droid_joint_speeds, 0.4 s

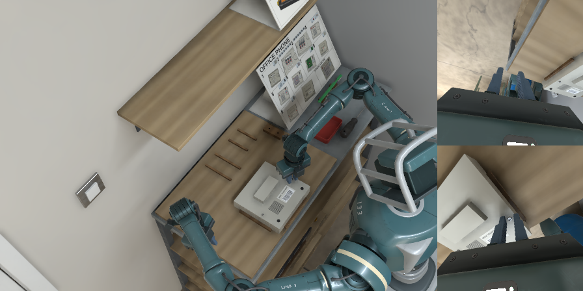R joints 101 26 -105 108 96 -77 -74, 403 -61 70, 1 0 -100, -43 -90 0, 17. L joints 103 52 -101 78 -70 107 37, 461 336 149, -33 -6 -94, 16 -99 1, 30. Torso joints 368. Base. Camera -26 770 1639, 38 -42 -82, -81 -59 -8

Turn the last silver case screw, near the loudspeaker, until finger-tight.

[-0.06, 0.03, 0.06, -0.01, -0.03, -0.02, -2.15, 0.85, 0.00, 0.00, 0.00, 0.00, 0.00, 0.00, 0.00, 0.73, 0.001, 0.000, 0.000, 0.000]
